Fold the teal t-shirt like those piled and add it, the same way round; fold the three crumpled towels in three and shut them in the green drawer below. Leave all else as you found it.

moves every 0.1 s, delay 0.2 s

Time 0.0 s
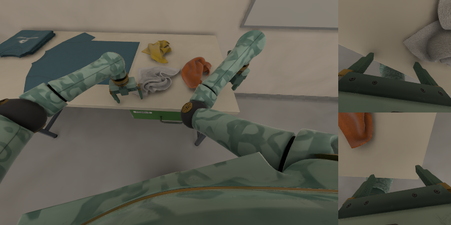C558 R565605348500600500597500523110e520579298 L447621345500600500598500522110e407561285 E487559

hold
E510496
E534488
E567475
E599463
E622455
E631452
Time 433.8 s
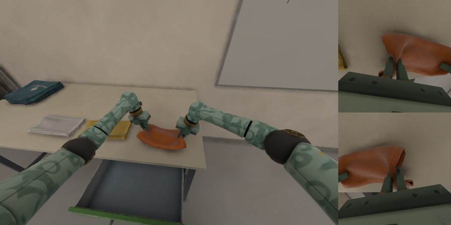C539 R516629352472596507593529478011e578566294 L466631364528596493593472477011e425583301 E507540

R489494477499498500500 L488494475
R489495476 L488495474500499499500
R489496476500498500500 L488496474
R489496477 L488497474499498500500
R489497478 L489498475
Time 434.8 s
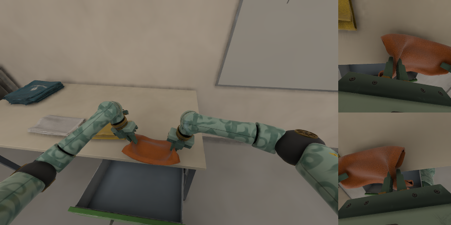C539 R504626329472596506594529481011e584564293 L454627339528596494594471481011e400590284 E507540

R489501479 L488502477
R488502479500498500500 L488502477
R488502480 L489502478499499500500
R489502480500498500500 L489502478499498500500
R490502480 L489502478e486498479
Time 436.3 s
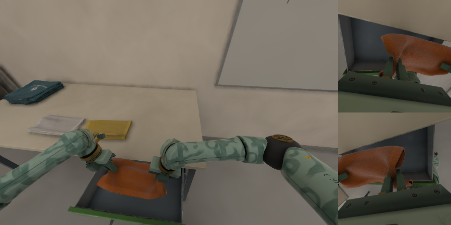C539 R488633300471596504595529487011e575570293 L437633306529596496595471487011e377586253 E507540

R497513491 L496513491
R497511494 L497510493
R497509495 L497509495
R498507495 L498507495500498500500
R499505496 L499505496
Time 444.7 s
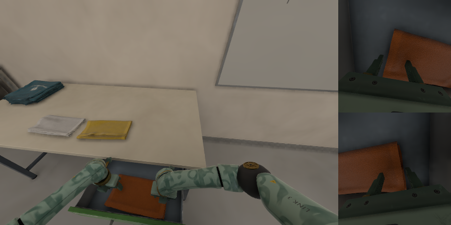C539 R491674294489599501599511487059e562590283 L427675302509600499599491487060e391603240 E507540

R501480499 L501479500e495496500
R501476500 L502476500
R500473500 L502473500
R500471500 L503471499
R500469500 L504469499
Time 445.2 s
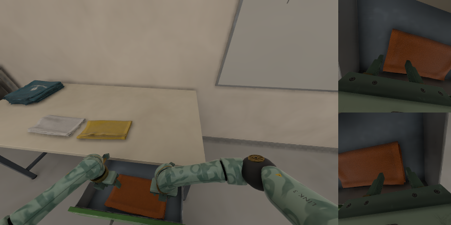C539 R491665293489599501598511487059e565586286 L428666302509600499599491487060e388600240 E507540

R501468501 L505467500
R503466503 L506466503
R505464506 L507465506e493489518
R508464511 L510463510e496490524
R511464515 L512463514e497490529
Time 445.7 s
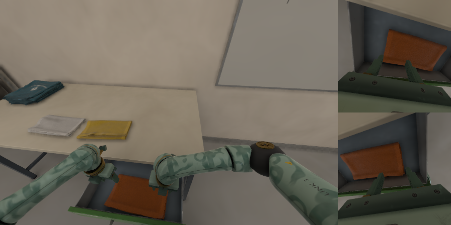C539 R492648294489599501598511487059e568576291 L430649302509600500599491487060e381593245 E507540

R514467517 L513467517e500490532
R514471519 L514471519e504492533
R514478520500499499500 L515477519e508495530
R514486520 L514485519e512499526
R514493520 L514492519
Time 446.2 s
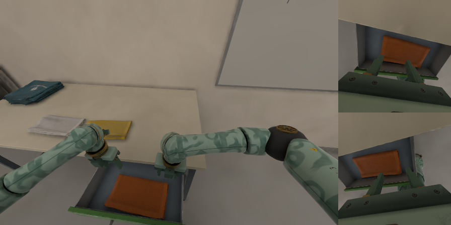C539 R499628303489599501599511487059e575563295 L437629311509600499599491487060e381588260 E507540

R514498520500499500500 L514498519500499499500
R513500521500498500500 L514500519500498499500
R514500522 L513500520500498500500
R514500523500498500500 L514499521500498500500
R514500524 L514499521500498500500e520505517
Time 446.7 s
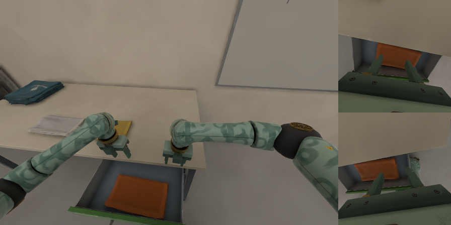C539 R505626313490599501599510489059e580560295 L444627321510599499599490488060e388589272 E507540

R514500525501498499500 L514499522500498500500e521506517
R515500526 L515499523
R515500528501498500500 L515500524501498499500
R515500529 L515499524501498499500
R515500529500498500500 L515499525500498500500
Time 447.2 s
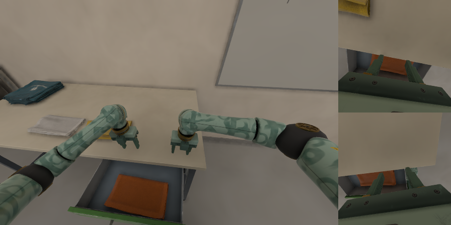C539 R513625327490600500599510492059e583560294 L452626333510600498599490492060e399591283 E507540

R515500530 L515499525500498500500
R515500530501499500500 L514500525501498500500e526500514
R515500529501499500500 L514500524
R513500526501498499500 L513499522501498500500
R512500523 L511499520
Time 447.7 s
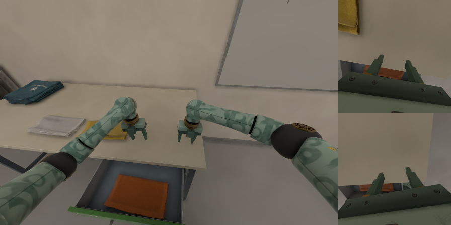C539 R523625345490599500599510496059e580560295 L461627348510599499599490495060e412590292 E507540

R509500520500499500500 L509499517
R508500517 L507499514501499500500
R506500513 L506499511
R505500510 L504500508
R503500505 L502499504
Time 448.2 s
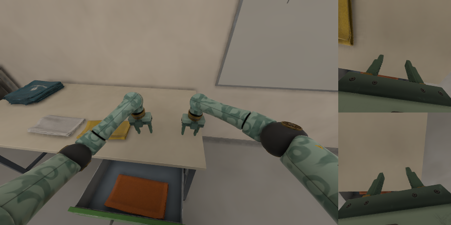C539 R528626356490599499599510498059e574561296 L466627358510599499599490498060e422587298 E507540

R501499501 L501499501
R500499499501499500500
hold
L500500499
hold
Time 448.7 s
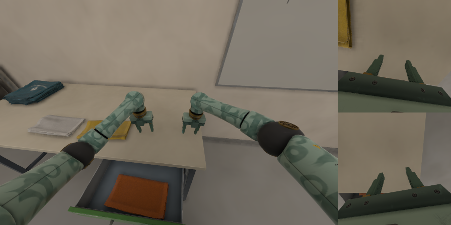C539 R529626358490600500599510499059e572560297 L467626360510599500599490498060e424586299 E507540

B498506500
B496517500
B493528500
B491536500
B490541500
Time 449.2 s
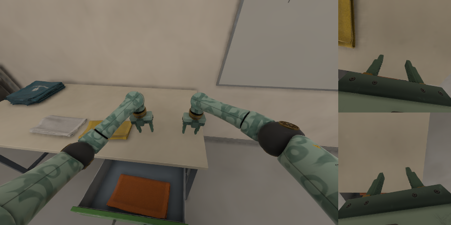C539 R529626358490599500599510499059e571561297 L466626360510600500599490498060e423586299 E507540

B490542500
B490539500
B492532500
B495522500
B497511500
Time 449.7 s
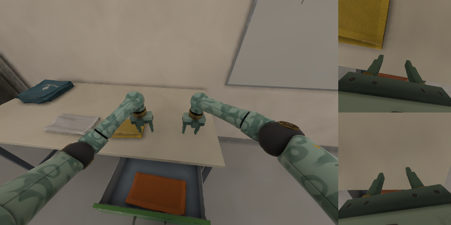C539 R529626358490600500600510499059e575561297 L467627360510599500599490498060e427586299 E507540

B499507500
B501514500
B501526500
B501538500
B501546500
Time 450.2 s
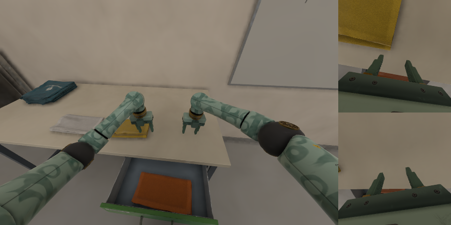C539 R529626358490599500599510499059e572561297 L466626360510600500599490498060e424586299 E507540

B501551500
B501552500
B501551500
B501546500
B501539500
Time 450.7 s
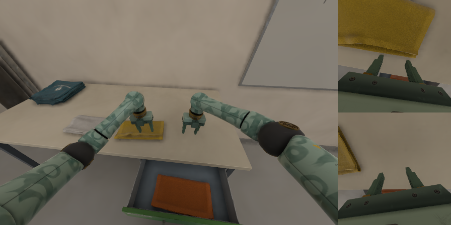C539 R529626358490600500600510499059e575561296 L467627360510599500599490498060e427586299 E507540

B500529500
B500517500
B501508500
B504512500
B509526500
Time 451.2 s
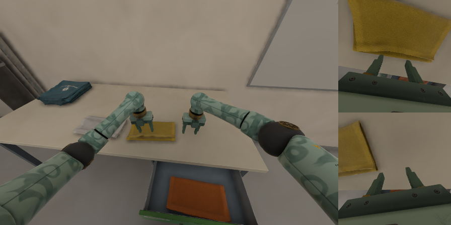C539 R530626358490600500600510499059e573561297 L467627360511599500599489498060e425586299 E507540

B514540500
B516549500
B516550500
B515544500
B512533500
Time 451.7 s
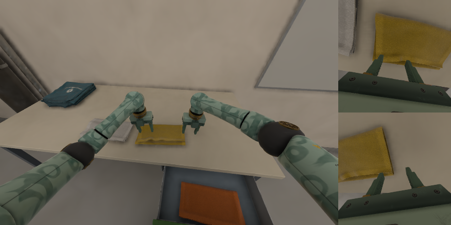C539 R529626358490600500600510499059e573561296 L467627360510599500599490498060e425586299 E507540

B507519500
hold
hold
hold
hold
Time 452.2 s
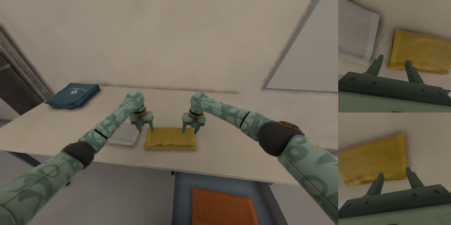C539 R529626358490600500600510499059e572561296 L467627360510599500599490498060e424586299 E507540

hold
hold
hold
R503505502 L503505501
R505512504 L505512503
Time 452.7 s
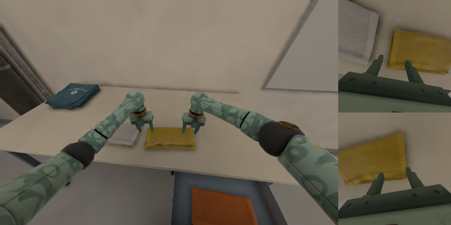C539 R529626358490600500600510499059e572561297 L467627360510599500599490498060e424586299 E507540

R506517505 L506517504500500501500
R506518505 L506519504
R504519503501501499500 L504520502
R502519502 L502519501
R501517500 L501516500501500501500
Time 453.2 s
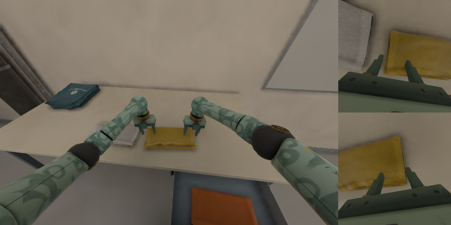C539 R532634360490600500599510498059e569564296 L469635361509600499600491497060e428587299 E507540

R501513500 L500513500
R500507500 L500507499
L500502499
hold
hold
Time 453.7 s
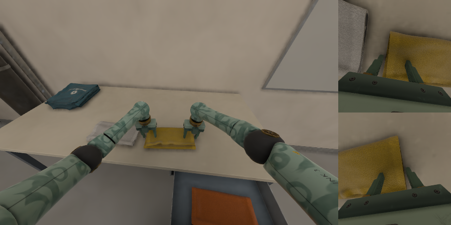C539 R532641360491600500600509498059e564567295 L470642361508600500600492497060e430589298 E507540

hold
R500501499 L500501500
R500502499 L500502499
R500503499 L501503499
R499503500 L500503500
R499503500 L500503500
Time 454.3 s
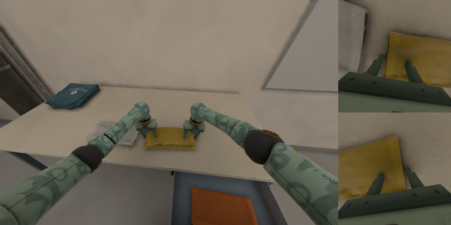C539 R533641360491600501600509498059e564568295 L470642361508600500600492497060e431589298 E507540

L500503500
L500503499
hold
R499502499 L500503500
hold
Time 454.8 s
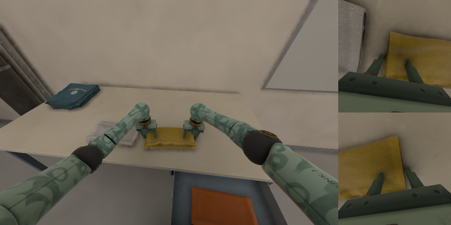C539 R532642361491600501600509498059e563568295 L470643362509600500600491497060e431590298 E507540

R500502500
R500502500
hold
hold
R498502500499500501492 L502502499499499499492
R495502500499500504500 L504502500499499497500
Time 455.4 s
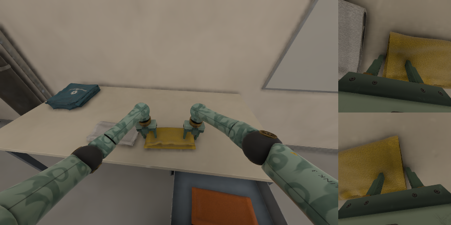C539 R532642361490600501600510498059e563568296 L470644362509600500600491497060e431590298 E507540

R495502500500500504495 L504503500499499497492
R497502500 L502502500500499498500
hold
hold
hold
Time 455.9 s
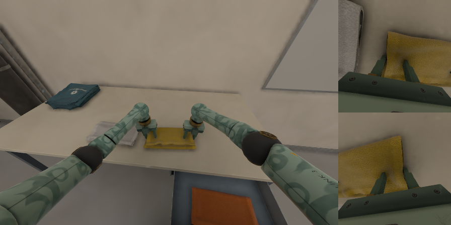C539 R531642361485599500599515498046e563569295 L471644362513599499599487499047e431590298 E507540

hold
R497502500500500501492 L502502500500500500492
R494502500500499503500 L505502500500501498500
R494502499499499503496 L505502500500501497492
R496502499499500502500
hold
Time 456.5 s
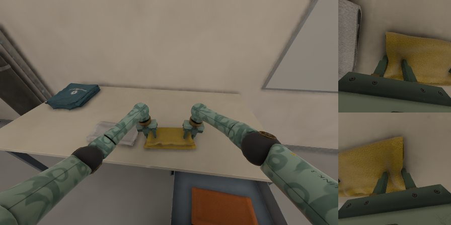C539 R530642361484599500599516498038e563569295 L472644362515599500599485498039e431590298 E507540

hold
hold
hold
R498502499501500502492 L502503499500500498492
R496502499501500506500 L505502499499500494500
R497503500500500506496 L504502499499500494497
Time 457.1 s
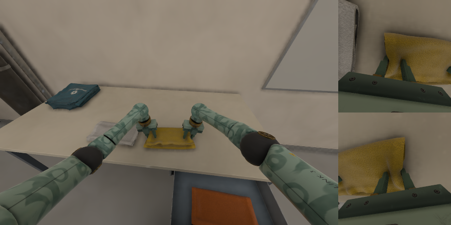C539 R529642361481598500598519498030e562569295 L473644362517598500598483498032e431590298 E507540

hold
R498503500500500501500 L501503499500500499500
hold
hold
hold
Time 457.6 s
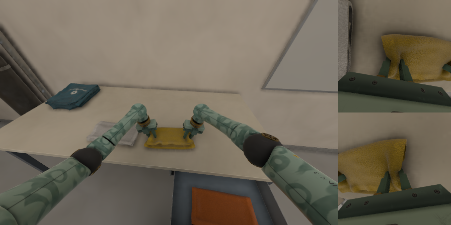C539 R528642361475597501597525498024e564570295 L475644362524597500597476498024e430591297 E507540

hold
R497502500500500502492 L501503500499500499492
R494501500500500504500 L503503500499500496500
R495502500500500505492 L503503500500500495492
R497502500 L501502500500500497492
R499503499500500501494
L501503500
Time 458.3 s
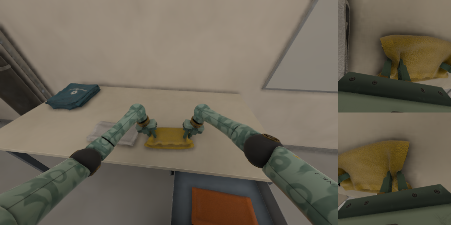C539 R526642361470596501596530498014e565571294 L475644362529596499596471498017e430591297 E507540

L500504500500499501495
hold
R501504499499501499495 L500503499500500500495
hold
R501504499500500499500
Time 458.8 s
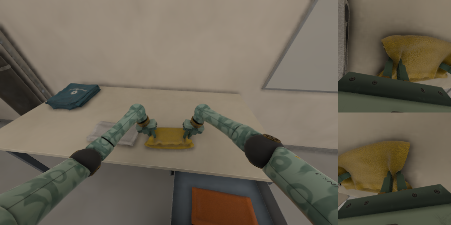C539 R526642361469595501595531498011e566571295 L476644362529596500596471498012e430591297 E507540

hold
hold
hold
R501501499 L500500500
R501498498 L500497500499500501500
R501494498 L500493499
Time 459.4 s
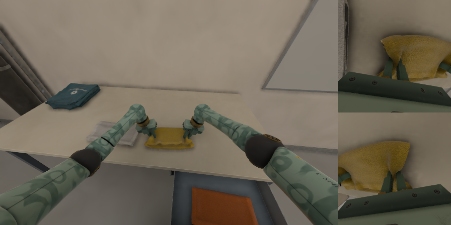C539 R526642361469595502595531498011e566571294 L476644362530595500595470498012e429592296 E507540

R501491498499500499500 L500488499
R501487498499501499492 L501485499
R500485497 L501484499
R502485496 L502484498500501500500
R502486495 L502485497
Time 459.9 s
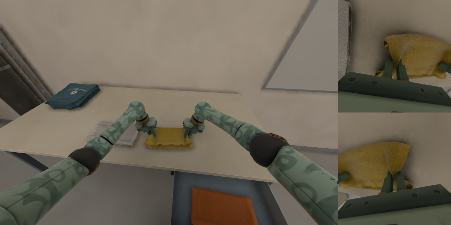C539 R526638360470596501596530498010e569569294 L475640361529596499596471498011e428591297 E507540

R503488494 L503487495
R505489491499501500500 L505489493
R509490488 L509491490499501500500
R513491484 L513491486
R517492481500501500500 L517491482500501499500
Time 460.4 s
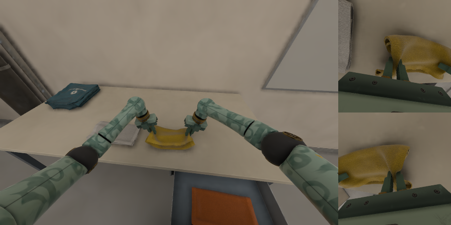C539 R528631357471596501596529497010e577567293 L477632359529596499596471497011e427590297 E507540

R519492478 L519493480
R521493476 L521494478500501500500
R522494476499501500500 L522494477
R522496476 L522496477499501500500
R521497475499501500500 L521498477
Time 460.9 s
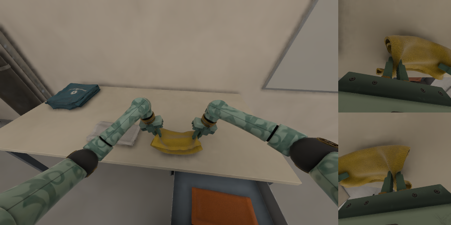C539 R536627348471596502596529496010e594566287 L485628351529596499596471496011e427592296 E507540

R519498476 L519498478500501500500e507507494
R518499477499501500500 L518499479500502500500
R518500478 L518500479
R517500478500501500500 L517500479
R517500478500502500500 L517500479500501499500
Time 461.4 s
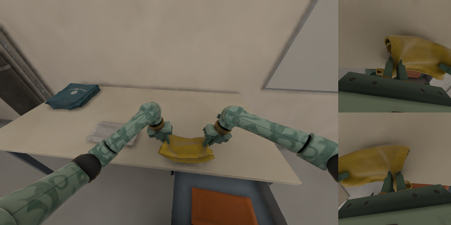C539 R548625334471596502595529494010e609565277 L497626338529596498596471494011e430595293 E507540

R517500477 L517500479
R517500477499501499500 L517500479500501500500
R517500477 L517501478
R517501477499501500500 L517501478500501500500e511507494
R517501477 L517501478500502500500
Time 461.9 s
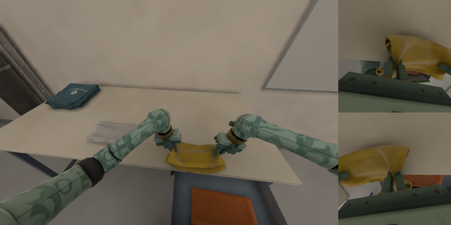C539 R556625323471596502595529493010e619564266 L506626328529596498595471493011e434597291 E507540

R517501477500502500500 L517501478
R517501477 L516501479
R516501477 L516501479499501500500
R516501477499501500500 L516502479
R516501478 L516502479500501500500
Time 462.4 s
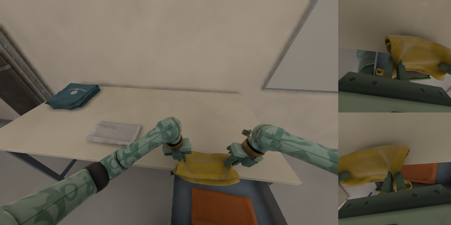C539 R566626310471596503595529491010e628561253 L516627315529596497595471491011e439600288 E507540

R516502478500502500500 L516502479500502499500
R515502479 L515502480
R514502479 L514502481500501500500e512506491
R514503479499501499500 L514503481500501500500
R515505479499502499500 L515505480
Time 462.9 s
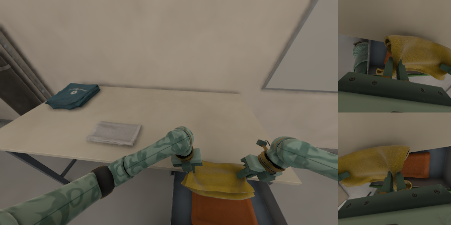C539 R574627299471596503595529490010e633557240 L524628305529596496595471490011e445602286 E507540

R515508478 L515509480500501500500
R516512478500502500500 L515512479
R515515478 L514515480501501500500
R514517480500502500500 L514518481500502499500
R512518483 L511519485
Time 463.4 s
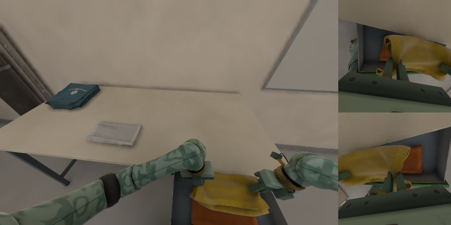C539 R582630287471596503595529488010e636552228 L532632294528596495595471489011e451605280 E507540

R509519486 L509519488500501500500
R506519491 L506519492
R504518495499502499500 L503518495
R502517497 L502517497
R501516498500501499500 L501517498501501501500
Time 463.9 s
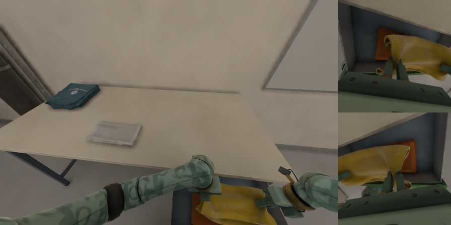C539 R588640278471596504595529487010e636550223 L539642286528596495595471487011e455608274 E507540

R502516498 L501515499
R502515498500501499500 L501514499
R501512499 L500513499500500500500
R500510499 L500511499
R500509499 L500508500
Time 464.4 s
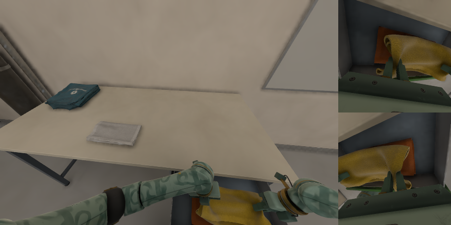C539 R590650276472596504595528486010e636555225 L540651285527596495595472486011e455609272 E507540

R500507500 L500506500
R500503500500501499500 L499504500
hold
hold
hold
